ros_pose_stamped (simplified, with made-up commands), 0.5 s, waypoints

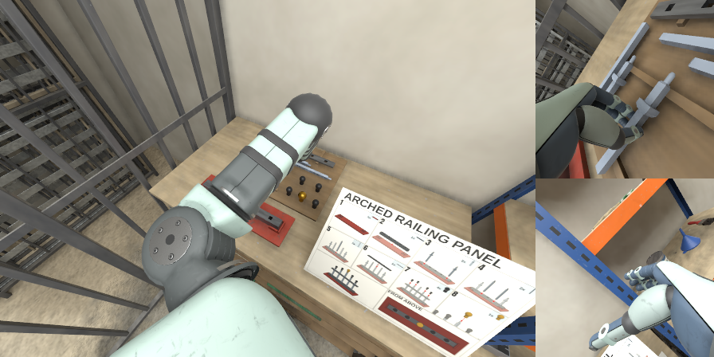R 445 -311 429, 53 85 1, 84 -52 -13, 81, tips 13 -10 103, 18 89 104, 3 90 105, -11 90 102. L 437 510 30, 1 0 -100, 26 -97 0, 7, tips 13 -26 105, 19 -47 106, 3 -46 105, -10 -43 103. Base. Head 54 52. Camera 98 61 687, 36 50 -78, 81 -59 0
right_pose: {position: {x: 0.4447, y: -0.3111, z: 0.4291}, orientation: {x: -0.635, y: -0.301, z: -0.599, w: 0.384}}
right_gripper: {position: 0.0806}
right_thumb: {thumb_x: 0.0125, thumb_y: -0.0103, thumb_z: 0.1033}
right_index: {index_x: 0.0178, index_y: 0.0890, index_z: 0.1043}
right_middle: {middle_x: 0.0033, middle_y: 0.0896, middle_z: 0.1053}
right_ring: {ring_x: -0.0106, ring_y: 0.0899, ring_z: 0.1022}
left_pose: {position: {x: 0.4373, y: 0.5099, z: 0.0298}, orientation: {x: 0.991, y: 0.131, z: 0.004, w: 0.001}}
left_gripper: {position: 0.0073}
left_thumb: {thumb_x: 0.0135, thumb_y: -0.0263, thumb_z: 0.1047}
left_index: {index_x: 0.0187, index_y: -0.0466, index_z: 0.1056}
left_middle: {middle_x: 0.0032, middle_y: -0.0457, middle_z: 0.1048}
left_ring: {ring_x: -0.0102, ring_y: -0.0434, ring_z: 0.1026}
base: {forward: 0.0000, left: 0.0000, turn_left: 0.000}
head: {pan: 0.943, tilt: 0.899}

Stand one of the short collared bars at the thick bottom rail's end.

right_pose: {position: {x: 0.4444, y: -0.3115, z: 0.4292}, orientation: {x: -0.635, y: -0.302, z: -0.599, w: 0.384}}
left_pose: {position: {x: 0.4397, y: 0.4984, z: 0.0690}, orientation: {x: 0.994, y: 0.076, z: 0.067, w: 0.037}}
left_gripper: {position: 0.0000}
left_thumb: {thumb_x: 0.0140, thumb_y: -0.0418, thumb_z: 0.0998}
left_index: {index_x: 0.0170, index_y: -0.0378, index_z: 0.1025}
left_middle: {middle_x: 0.0034, middle_y: -0.0439, middle_z: 0.1037}
left_ring: {ring_x: -0.0101, ring_y: -0.0412, ring_z: 0.1016}
base: {forward: -0.0001, left: 0.0001, turn_left: 0.000}
